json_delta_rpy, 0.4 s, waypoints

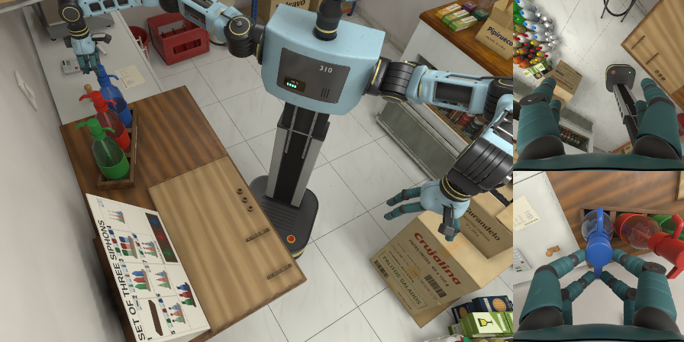R 194 -745 320, 5 -1 -100, 83 55 3, 28, tips 19 -21 130, 19 23 130, -19 9 130, -19 -12 130. L 465 346 505, 0 0 -100, 0 -100 0, 112, tips 19 66 131, 19 -66 131, -19 -66 131, -19 66 131. Base. Camera 901 75 1165, -52 -14 -84, -35 94 7

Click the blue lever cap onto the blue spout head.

{"right": {"position": {"x": 0.2, "y": 0.4, "z": -10.7}, "rotation": {"roll": -0.1, "pitch": 0.0, "yaw": 0.0}, "grip": 0.12, "thumb": {"thumb_x": -0.2, "thumb_y": 20.6, "thumb_z": -7.8}, "index": {"index_x": 1.0, "index_y": -35.0, "index_z": -18.0}, "middle": {"middle_x": 0.0, "middle_y": -31.9, "middle_z": -20.9}, "ring": {"ring_x": 0.0, "ring_y": 30.7, "ring_z": -18.9}}, "left": {"position": {"x": -0.1, "y": 0.7, "z": -0.1}}}
